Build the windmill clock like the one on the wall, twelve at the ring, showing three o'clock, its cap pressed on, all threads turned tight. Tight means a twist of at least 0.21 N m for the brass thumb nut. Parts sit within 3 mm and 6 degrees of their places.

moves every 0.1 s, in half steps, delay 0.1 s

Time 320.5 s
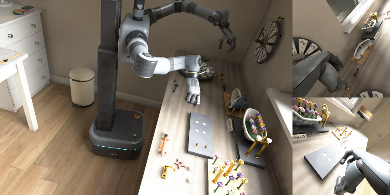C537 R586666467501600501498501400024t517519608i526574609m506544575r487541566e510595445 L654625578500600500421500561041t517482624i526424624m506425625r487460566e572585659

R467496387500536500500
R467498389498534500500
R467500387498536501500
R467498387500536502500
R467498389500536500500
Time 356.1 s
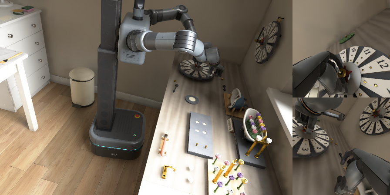C537 R635663544500600500585500553021t517520608i526572609m506544575r487540567e557581469 L627677610500600500500500400013t517476608i525436609m506456575r487460566e579595652

hold
Lt500494499i499507498m500500497r500500497
L500500500m500500497r500500497
Lt500494498i499507497m500500497r500500497
L498502500500504500500t501494498m500500497r500500497
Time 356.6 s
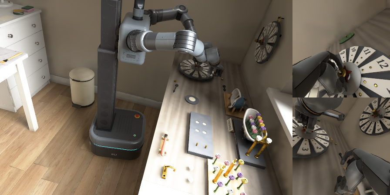C537 R635663544500600500585500553021t517520608i526572609m506544575r487540567e557581469 L627677610500600500500500400010t517473607i525437609m506456571r487460562e579595652

L498502500500518500500i499508497m500500497r500500497
L500502502500538500500m500500497
L501502504500566500500t501494498m500500497r500499498
L503502505500592500500m500500497e464480555
L503502505500604498500
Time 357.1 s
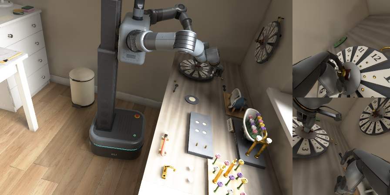C537 R635663544500600500585500553021t517520608i526572609m506544575r487540567e557581469 L627677610500600500472500404010t517473607i525437609m506456566r487459558e577594657

L505502505500608498500m500499498r500499499
L505502505500608500500e438490572
L505502505500608500500
L505502503500608500500
L505502503500608500500e442492544
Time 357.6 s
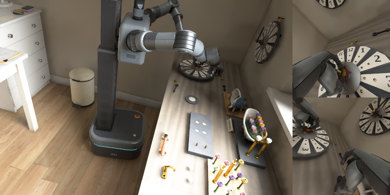C537 R635662544500600500585500553021t517520608i526572609m506544575r487540567e557581469 L628677610500600500404500471010t517473608i525437609m506455563r487458557e562591675

L506502501500604500500
L504502501500594500500
L504502501498580500500
L504502501498564500500
L503500503500550500500e514470477
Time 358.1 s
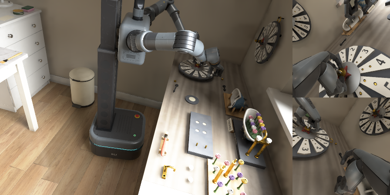C537 R635663544500600500585500553021t517520608i526572609m506544575r487540567e557582469 L629677610499600500418499557010t517473607i525437609m506455563r487458557e554587680

L503500503500542500500
L504500501500542500500
L502500500500546500500
L502502500500556500500
L502500499500568500500
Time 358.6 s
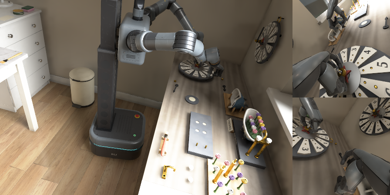C537 R635662544500600500585500553021t517520608i526572609m506544575r487540567e557582469 L629677609500600500450500587010t518473608i525437609m506455563r487458557e557585678

L500500498500584500500e541548481
L501500496500598502500
L499500496500604502500
L499500496500608500500e563538435
L497500497500608500500
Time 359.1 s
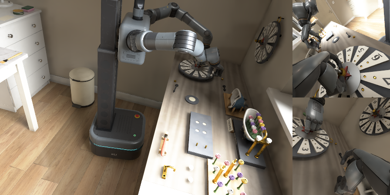C537 R635663544500600500585500553021t517520608i526572609m506544575r487540567e557581469 L629677608500600500528500596010t517473608i525437609m506455563r487458557e568599671

L497498497502608500500e553524422
L497500497502608500500
L497500497502608500500e539504421
L496500499502608500500
L496500499502608499500e518494451
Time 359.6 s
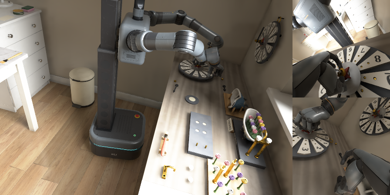C537 R635663544500600500585500553021t517520608i526572609m506544575r487540567e557582469 L628677608500600499598500517010t517473608i525436609m506455563r487458557e582604649

L496500501502608499500
L498500501502604499500e504486482
L498500501502582500500
L498498500502556500500
L500500500502530500500
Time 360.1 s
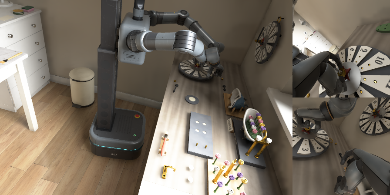C537 R635662544500600500585500553021t517520608i526572609m506544575r487540567e557582469 L627677608500600499579500439010t517473608i525437609m506455563r487458557e583602645

hold
L500500498500502498500
hold
hold
L500498498t501496499i499507497r500499500
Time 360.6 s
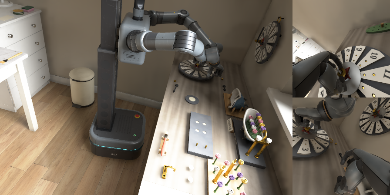C537 R635663544500600500585500553021t517520608i526572609m506544575r487540567e557582469 L627677609500600500571500429010t517473608i525436609m506455563r487458557e583601645

L500496498500498500500t501498500i500503499
L500496498500484500500t500501500i500499500r500501500
L501496496500462500500r500501500
L503496497500432500500t500502500i500499500e501504496
L503498497500408500500t500503500i500499499
L505500497500396500500t500506501i501495499m500500501r500500501
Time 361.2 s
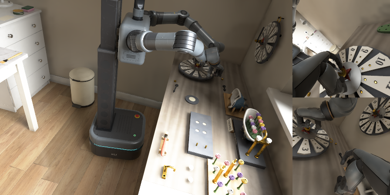C537 R635662544500600500585500553021t517520608i526572609m506544575r487540567e557582469 L627676608500600500588500452013t517474608i526434610m506455563r487458557e583602645

L506500499498392501500t500504500i500494499m500501505r500501505e488504534
L505500503498392501500i500496500m500500506r500502506
L503498503500392500500t500500499m500500506r500502506e471486563
L503498505500392500500m500500506r500500505
L503498505498392500500m500500505e453478577
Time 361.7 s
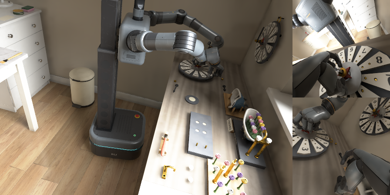C537 R635663544500600500585500553021t517520608i526572609m506544575r487540567e557582469 L629676607500600501587499549021t517479608i526428609m506456569r487460563e579602655

L503500507498394500500m500500504
L503500507498394500500r500500501e438464570
L501500506498394500500
L501500506499398498500e440452545
L499502506500410498500
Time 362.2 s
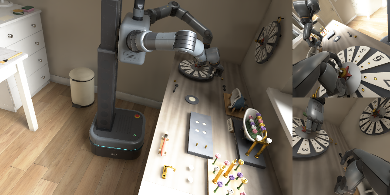C537 R635662544500600500585500553021t517520608i526572609m506544575r487540567e557581469 L630676609499600501504499600020t517479607i526428609m506456575r487460566e565594674

L497502505500422498500
L497500503499438498500
L498498501499452498500e486456490
L498500501500462500500e491474496
L496502499500468500500e489502512
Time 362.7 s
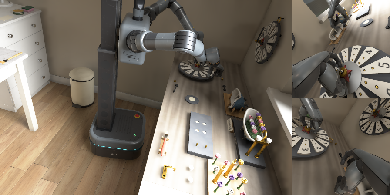C537 R635663544500600500585500553021t517520608i526572609m506544575r487540567e557582469 L630677610500600501440500580020t517479607i526428609m506456575r487460566e556581676

L496502501498462500500
L497502503498452500500
L499500504500436500500
L500498502500420498500
L498498500499406498500
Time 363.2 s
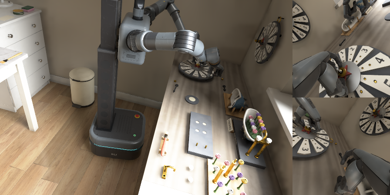C537 R635663544500600500585500553021t517520608i526572609m506544575r487540567e557581469 L629677611499600501412499548020t517479607i526428609m506456575r487460566e553587681

L496498499499398498500e539512474
L496500499498394500500
L497500497500392500500
L495500497500392502500e568502428
L493500496500392502500
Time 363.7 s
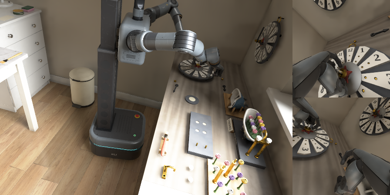C537 R635662544500600500585500553021t517520608i526572609m506544575r487540567e557582469 L628677611500600499410500457020t517479607i526428609m506456575r487460566e564592673

L495500495501392502500
L495502495501394502500e550514426
L496500493501410502500
L497498493501436502500
L497500497500464502500
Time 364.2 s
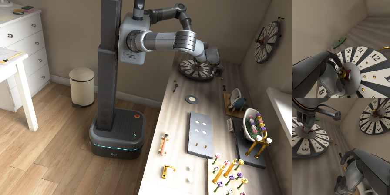C537 R635663544500600500585500553021t517520608i526572609m506544575r487540567e557581469 L627677610501600500490500401020t517479607i526428609m506456575r487460566e579595654

L498500500
hold
L500500500500500500500
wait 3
Lt500497500i499504500
Lt500495500i499505500
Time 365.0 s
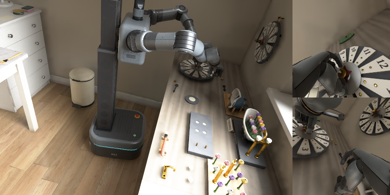C537 R635663544500600500585500553021t517520608i526572609m506544575r487540567e557581469 L627677610500600500500500400020t517479607i526429609m506456575r487460566e579596653

Li499505500
Li499505500
Lt500501500i499505500
L500500500t500503500i499505500
Lt501500500i500502499
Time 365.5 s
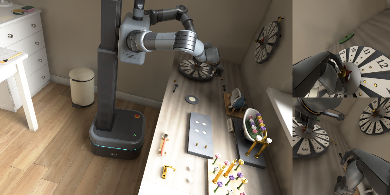C537 R635663544500600500585500553021t517520608i526572609m506544575r487540567e557581469 L627677610500600500500500400013t517475608i526436609m506456575r487460566e579596653

Lt501496499i500504497m500500498r500500498
Lt501492498i500506496m500500497r500500497
Lm500500497
Lt500493498i499508497m500500497r500500497
Lm500500497r500500497
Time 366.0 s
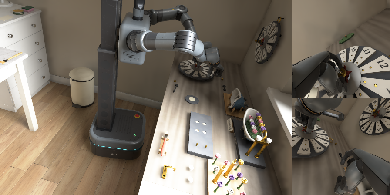C537 R635663544500600500585500553021t517520608i526572609m506544575r487540567e557581469 L627677610500600500500500400011t517474607i525437608m506456572r487460564e579596653

L500500500m500500497
L498502500t501494498m500500497r500500497
L498502500500504500500
L500502500500520500500m500500497r500499497
L500502502500540500500
